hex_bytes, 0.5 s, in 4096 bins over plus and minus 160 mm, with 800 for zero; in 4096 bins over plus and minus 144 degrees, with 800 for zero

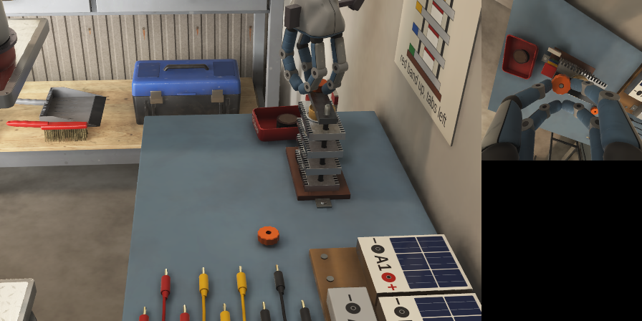R 117 454 935, 1 100 0, 54 -1 -84, 25, tips 18 -21 147, 18 20 147, -18 7 142, -18 -8 143. Camera 1455, 1 54 84, 100 -1 0

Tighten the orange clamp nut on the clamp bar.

87E7358008017FFB85EC9800800800800800800800800800800800800
